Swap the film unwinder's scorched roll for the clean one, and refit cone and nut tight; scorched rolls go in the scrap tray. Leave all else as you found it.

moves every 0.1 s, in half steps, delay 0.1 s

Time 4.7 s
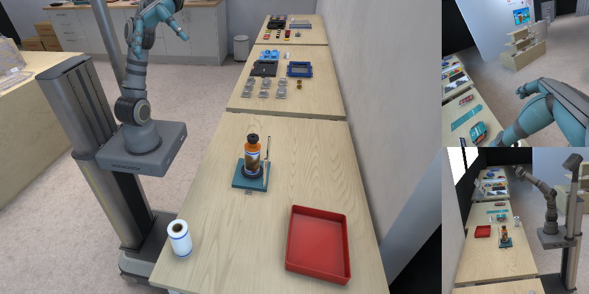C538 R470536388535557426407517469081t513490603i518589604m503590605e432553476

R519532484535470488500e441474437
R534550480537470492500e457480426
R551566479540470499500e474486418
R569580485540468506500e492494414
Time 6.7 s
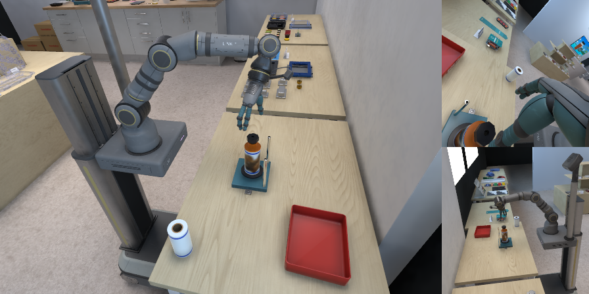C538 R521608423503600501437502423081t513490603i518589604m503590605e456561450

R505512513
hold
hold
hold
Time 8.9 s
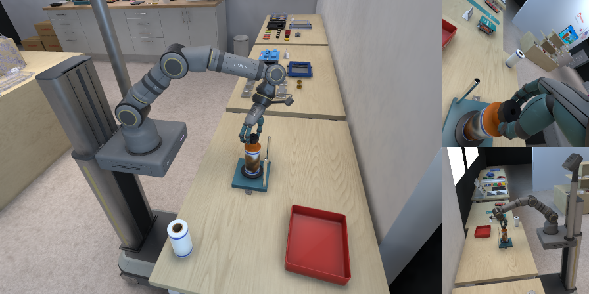C538 R522629427500600500425500433039t513515604i518564605m503568605e463568451

hold
Rt500503500i500497500m500497500
Rt500510500i500491500m500492500
Rt500513500i500488500m500488500
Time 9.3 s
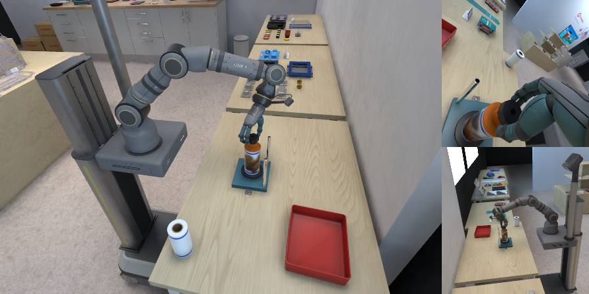C538 R522629427500600500425500433044t513511604i518567606m503568605e463568451

Rt500508500i500489500m500488500
Rt501507499i500496499m500500499
Rt502520495i499489496m500499498
Rt503532490i499483494m500495497
Rt503532489i499481494
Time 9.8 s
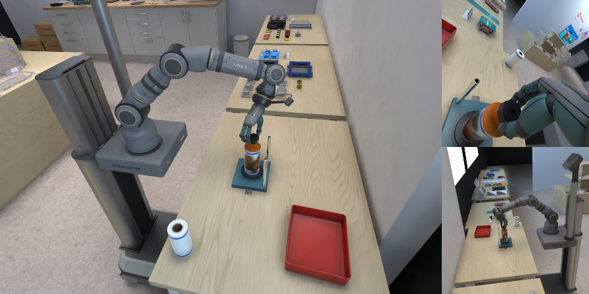C538 R522629427500600500425500433034t513515605i518561606m503562605e463568451

Rt504533488i499478493m501490497
Ri499477493m501490497
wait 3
R500498497500480500500
R498498496500460500500
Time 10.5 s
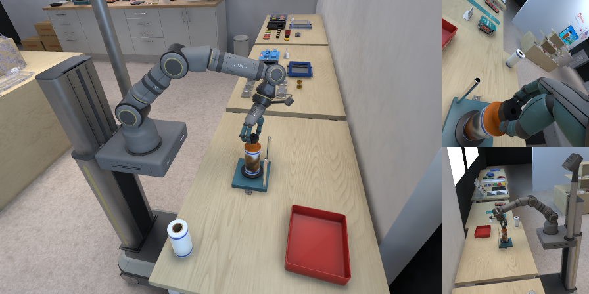C538 R522629427500600500426500433032t512517604i518561605m503561605e463568451

R498498496498436499500
R499498494498424499500
R501498496500416500500t498532488m501492498
R502498494500414500500
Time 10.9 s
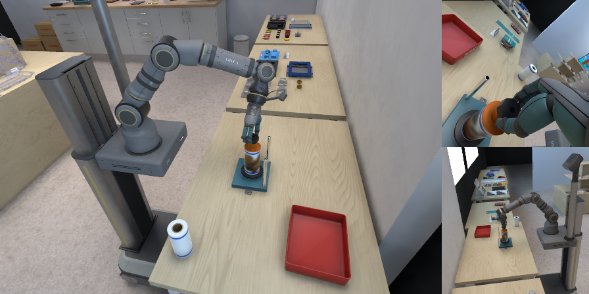C538 R522629427500600500454500411031t520517604i516562605m503559604e457562452

R503498495500424500500t493532488
R503498495500440500500
R501498496500464500500
R501498496500482500500
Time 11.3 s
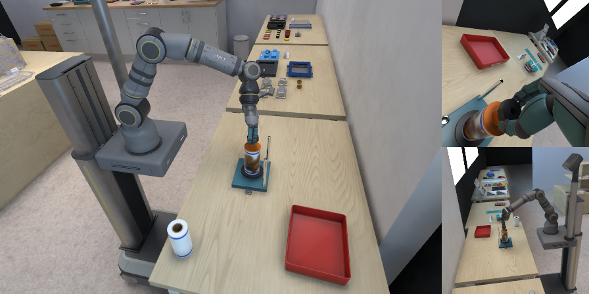C538 R522629427500600500495500400032t513517604i517562605m503560605e448556453

R498498496
hold
hold
R498498496500470500500
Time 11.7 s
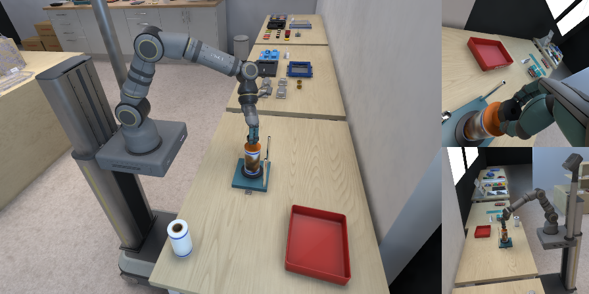C538 R522629427500600500500500400032t512517604i517561605m503561605e446555453

R499498494500436500500
R499498494500400500500
R498498496502384501500
R498498496502384501500
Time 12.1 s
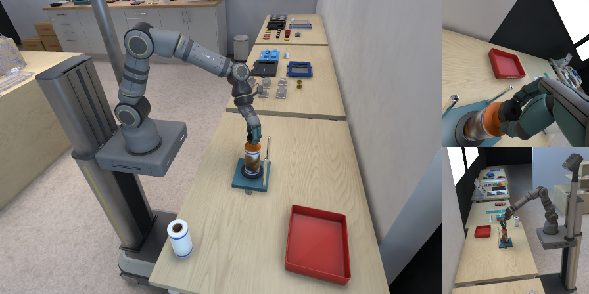C538 R522629427500600500538500407032t511516604i517561605m503561605e440552452

R498500496502390501500
R498500496501400498500
R498500496501410498500
R497500493501418498500
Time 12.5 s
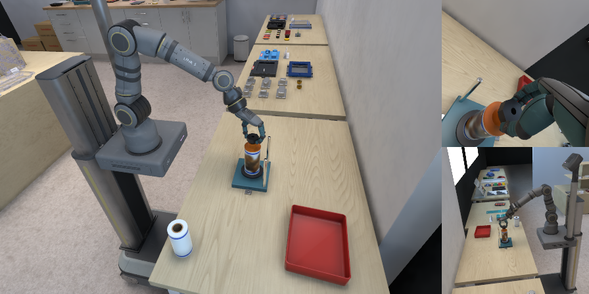C538 R522629427499600500586501449032t511517604i518561605m503561605e429549452

R499500494500420500500
R499500494500416500500
R499498494500408500500
R502498494501400498500e523516438
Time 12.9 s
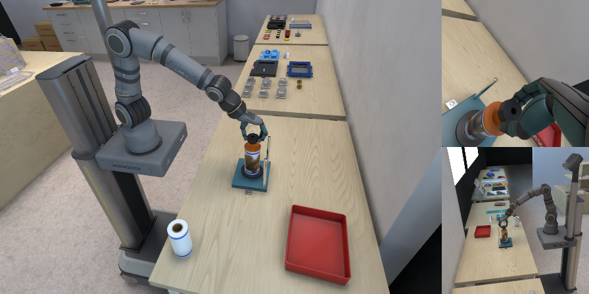C538 R522629427499600500600501496032t511517604i518562605m503561605e429549448

R502498494501388498500t503531489m501490497
R502498494501378498500
R501498496501370498500
R501498496503366500500
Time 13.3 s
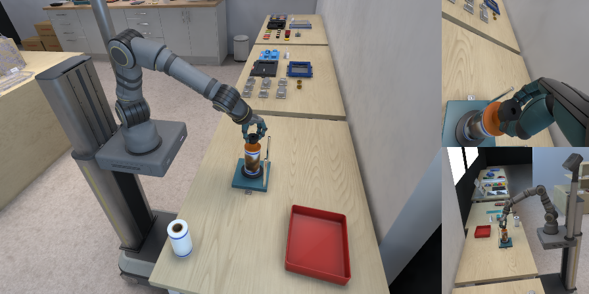C538 R522629427500600499580501559032t512517604i518561605m504561605e434553437

R501498496502366501500
R502498497500368500500
R502498497500368500500
R500498497500374500500
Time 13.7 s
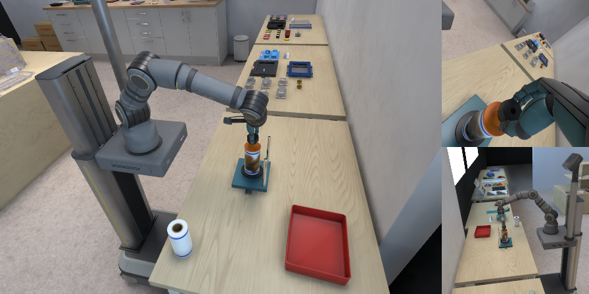C538 R522629427500600500513500599032t512517604i518562605m504561605e447565424

R500498497500392500500
R500498497500418500500
R500498497500452500500
hold
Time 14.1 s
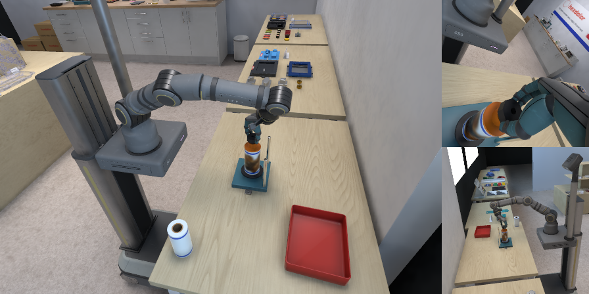C538 R522629427500600500454500589032t512517604i518562606m504561605e461578424

hold
R502498497500498500500
hold
hold
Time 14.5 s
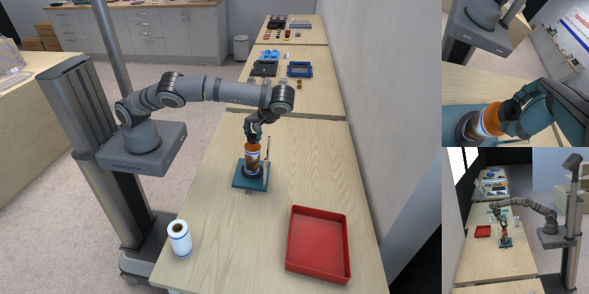C538 R522629427500600500449499586032t512517604i518562606m504561605e463580425

hold
Rt502521494i500485496m500493498
Rt500505499i500496499m500498499
R500498497498504499500t500499500i500501500m500501500
R500498497498510499500t500498500i499501500m500501500
R500498497500534500500t500498500i499501500m500501500
R500500497500564500500t500498500i500502500m500502500
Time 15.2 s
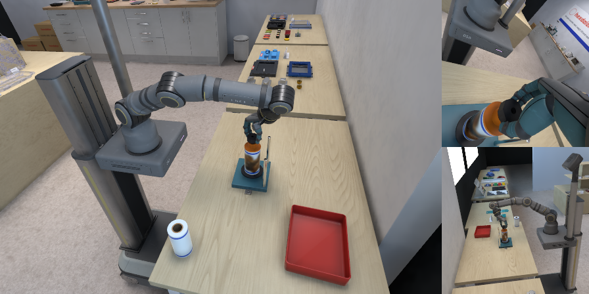C538 R522629427500600500451500587036t512515604i518564606m503563605e463580425

R500500497500596500500t500493500i500506500m500507500
R498498499500614500500t501495500
R498498499501624498500t501497500i500505499m500504500
R497498500501628498500i500500499m500499500
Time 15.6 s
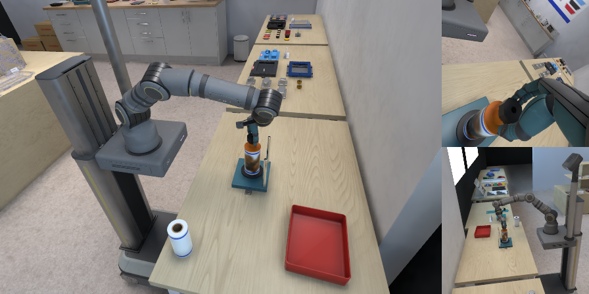C538 R522629426500600499497501600046t512510604i518569606m503569605e453570422

R497498500500630500500i500498500m500498500
R498498499500630500500
R500500500500628500500t500501500
R498500499500626500500
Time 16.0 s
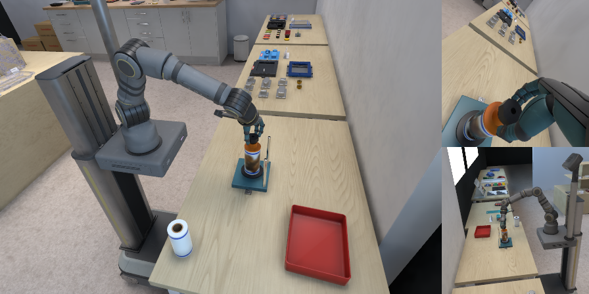C538 R522629427499600500568501573046t512510604i518569605m503568605e438556431

R500500500498616499500
R500500500498608499500
R502500501498596499500
R502498501501588498500
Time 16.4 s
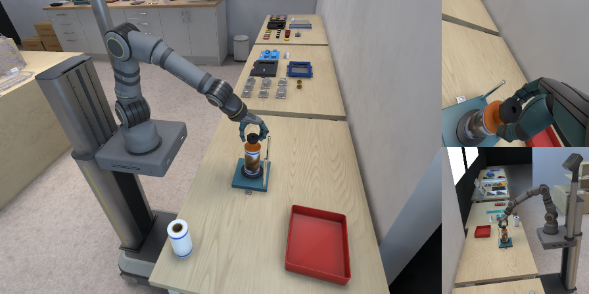C538 R522629427499600500600501509045t513510604i518568606m503568605e429549445

R503498500501580498500
R503498500501578498500
R503498500500584500500
R504498498498594499500
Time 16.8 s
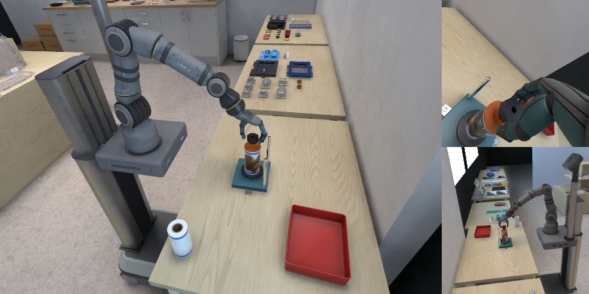C538 R522629427499600501592501460045t513510604i518568606m503568605e428548451

R503498495498606499500
R503498495498618499500e565520511
R503498495498626499500
R504498498497630500500
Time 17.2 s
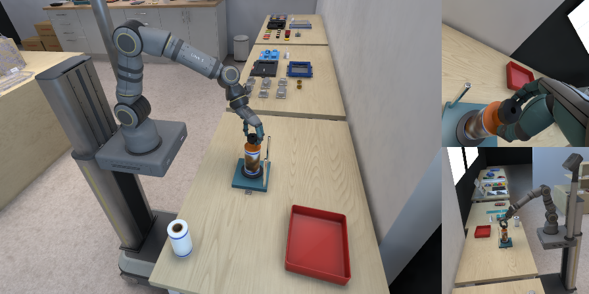C538 R522629427500600501553501415045t513510604i518568606m503568605e434550452

R501500498499630502500
R501500498500630500500
R498502499500628500500
R500500497499628502500
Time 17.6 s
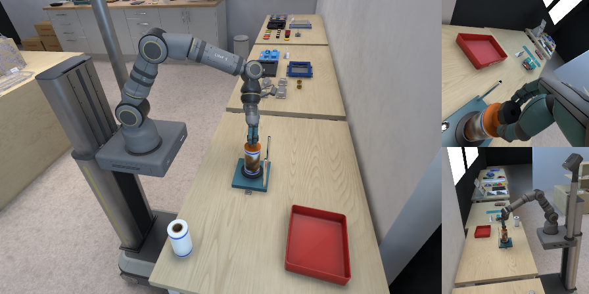C538 R523628426500600500477500403045t513510604i518568606m503568605e451558454

R497500498499620502500
R500500497500602500500
R498498499500572500500
R500498497502538501500
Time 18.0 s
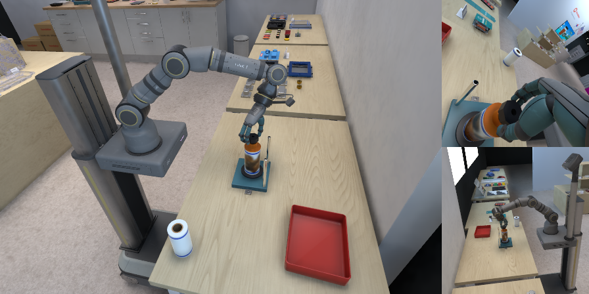C538 R522629426500600500418500443045t513510604i518568606m503568605e465571452

hold
hold
R498500499500500500500
hold
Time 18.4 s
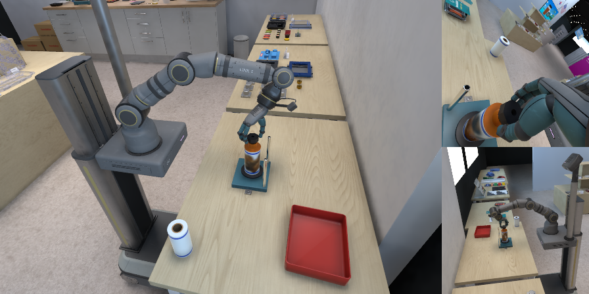C538 R522629426500600500409500458045t513510604i518568606m503568605e468574450

hold
Rt500505500i500495500m500495500
Rt500511500i500489500m500489500
R501498498500498500500t500512500i500488500m500488500
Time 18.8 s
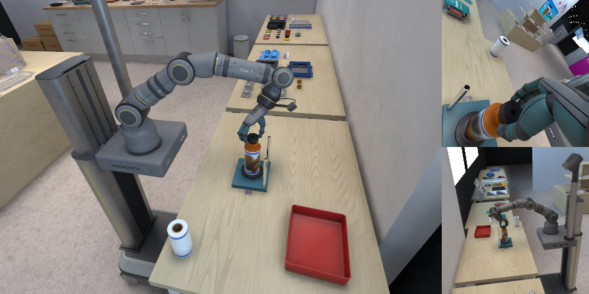C538 R522629426500600500409500458041t513512604i518566606m503566605e468574451

R500498497500492500500t500502500i500499500m500501500
R500498497500468500500t501514497i499494498m500499498
R500500500500438500500t503526493i499487496m501494497
R500498500500406500500t503532489i499482494m501491496e443434516
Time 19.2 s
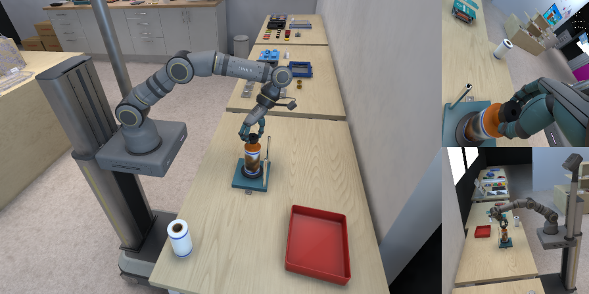C538 R522629426500600500414500449035t513515605i517562605m503563605e467573451

R498498499501384498500t502530490m501491497
R500498497501374498500t502532489i500479494m501487497
R498498499500370500500
R498498499500370500500
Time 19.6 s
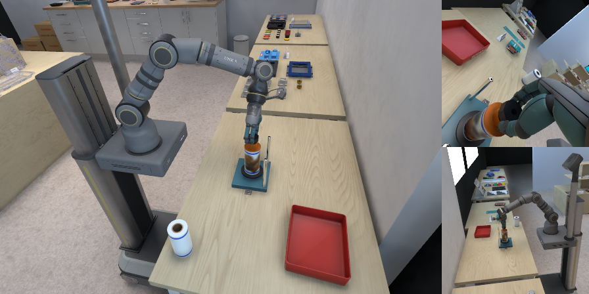C538 R523629427500600501466500406033t513516604i518561605m503562605e456561454

R500498500500370500500
R500498500500372500500
R500498500500374500500
R500498500501384498500
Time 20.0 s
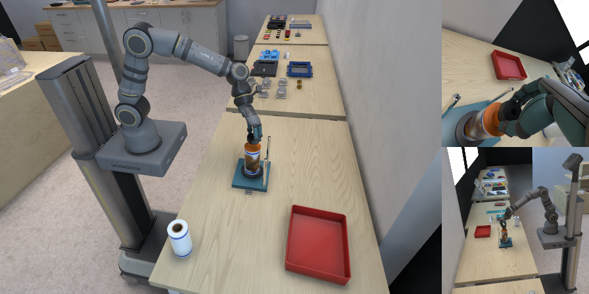C538 R522629427499600500542500409033t513516605i519561605m504562605e439551453

R498500499501394498500
R498500499501406498500
R498500499500414500500
R498498499500420500500
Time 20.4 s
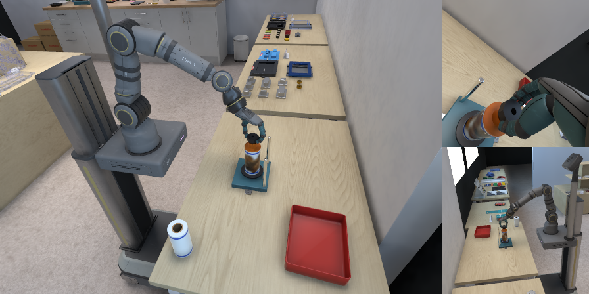C538 R522629427500600500588500453033t513516604i519561605m504562606e429548452

R498500499502422501500
R498500499502416501500e509506462
R498498499503406500500
R498498499504394501500
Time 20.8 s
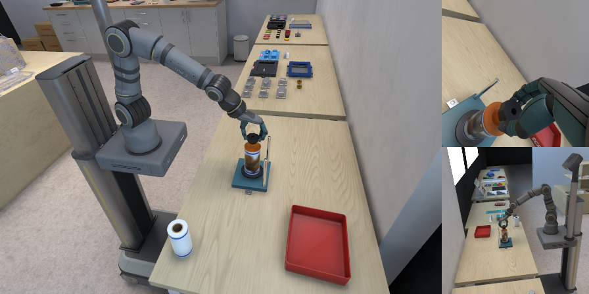C538 R522629427499600498600501500033t513517604i519562605m504562606e428549449

R498498499504382501500
R498498499504374501500
R498498499504370501500
R498498499504370501500
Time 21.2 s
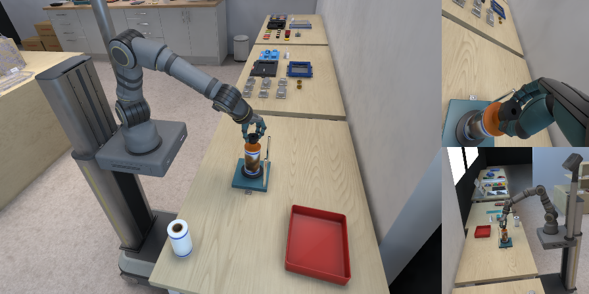C538 R522628427500600499576501565033t513517604i519561605m504562606e434553437

R500498497502370501500
R500498497500370500500
R500498497500370500500
R500498497500380500500
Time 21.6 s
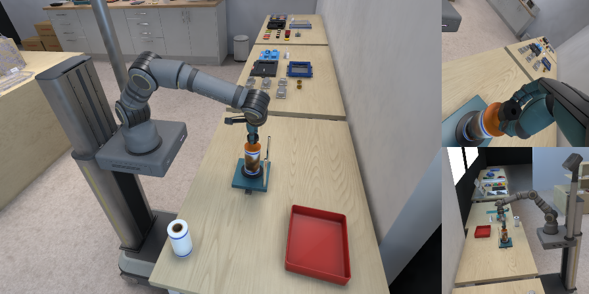C538 R522628427500600500507500600033t513516604i519561605m504562606e448565424

R500498497502400501500
R498498499499428502500
R498498499499460502500
hold
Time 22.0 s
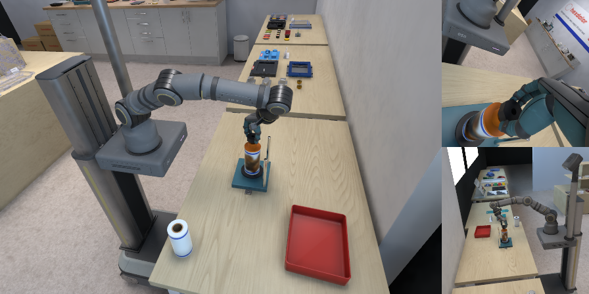C538 R522628427500600500452500587033t513516604i519561605m504562606e461578424

R497498498500498500500
hold
R498498499
Rt501518496i499488498m500493498
Rt500502500i500499500m500499500
R498498499500502500500t500499500i500501500m500501500
R498500499500504500500t500499500i500502500m500502500
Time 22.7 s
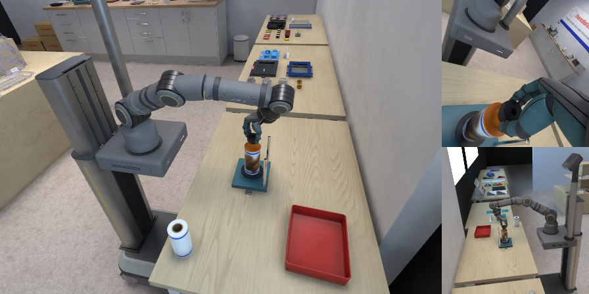C538 R522628426500600500449500586034t512516605i519562606m503563606e463579425

R498500499500518500500t500499500i500502500m500502500
R498500499500546500500t500498500i500502500m500502500
R500498500500578500500t501494500i500506500m500506500
R499498502500604500500i499504500m500504500
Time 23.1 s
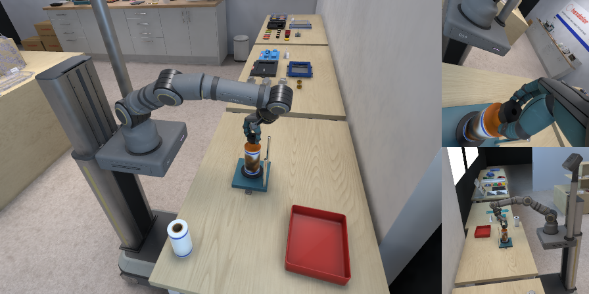C538 R522628426500600500458500591039t512513605i519564606m503565606e461577424

R499498502500620500500t501497500
R499498502500628500500t500501500
R500498500501630498500
R500498500501628498500m500499500
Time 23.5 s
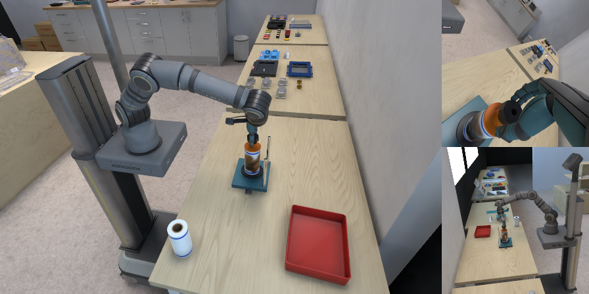C538 R522628427499600500524500597047t513509605i518568606m503569606e447564425

R501500498500628500500
R502500501500628500500
R503500500498622499500
R501500498498610499500
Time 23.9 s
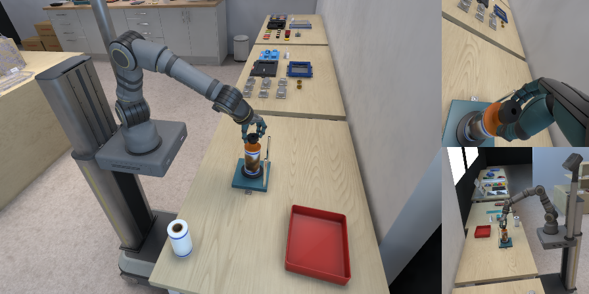C538 R522628427499600500586501552045t513510605i518568606m503568606e434552437

R501500498498598499500
R501500498500590500500
R502498501500584500500
R504498501500580500500
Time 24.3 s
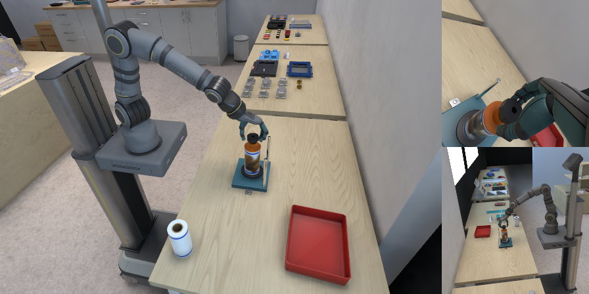C538 R522629427499600500600501491045t513511605i518568606m503568606e428549448

R504498501500582500500
R504498498500590500500
R503498495498602499500
R503498492497612498500
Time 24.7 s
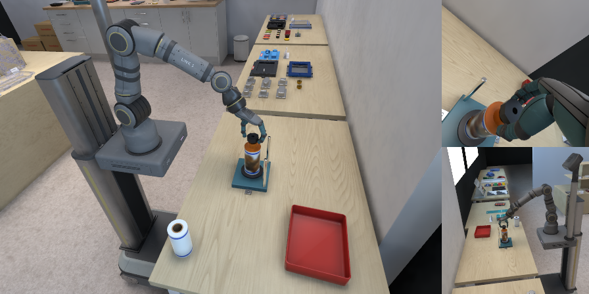C538 R522629428498600501584502445045t513511605i518568606m503568606e429549451

R503498495497622498500
R503498495498628499500
R502500497498630499500
R500500497500630500500
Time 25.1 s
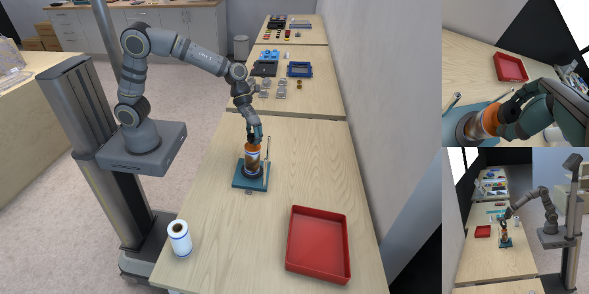C538 R522628427500600500528500404045t513511605i518568606m503568606e440552452

R498502499499630502500
R497500498499630502500
R497502498499628502500
R498500496500612500500
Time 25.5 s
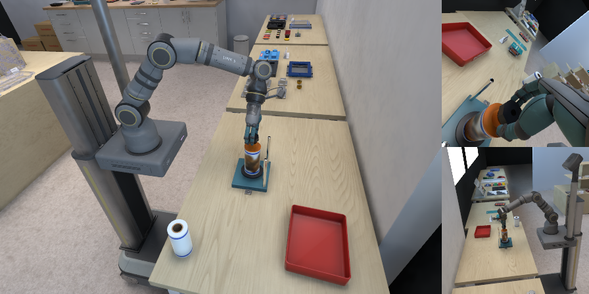C538 R523628427500600500451500413045t513511605i518568606m503568606e457562452

R500500497500590500500
R500498497500558500500
hold
hold
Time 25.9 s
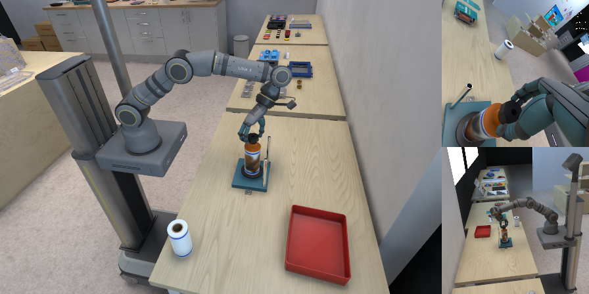C538 R522628426500600500411500455045t513511605i518568606m503568606e467573450

hold
Rt500501500i500498500m500497500
Rt500507500i500493500m500492500
R500498500500498500500t500512500i500488500m500487500
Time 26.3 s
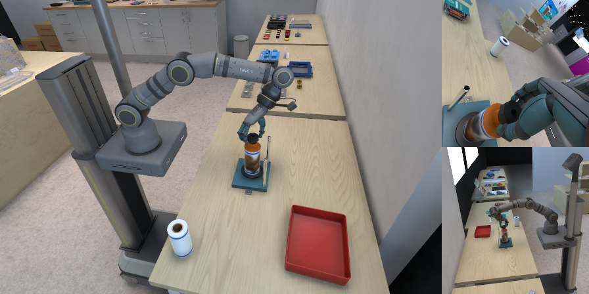C538 R522628426500600500409500458044t513511605i518567606m503567606e468574449

R500498500500492500500t500512500i500488500m500494500
R500500500500468500500t500501500i500498500m500498499
R500500500500436500500t500513497i499492497m501494497
R500500500500404500500t501525493i499484495m501490496
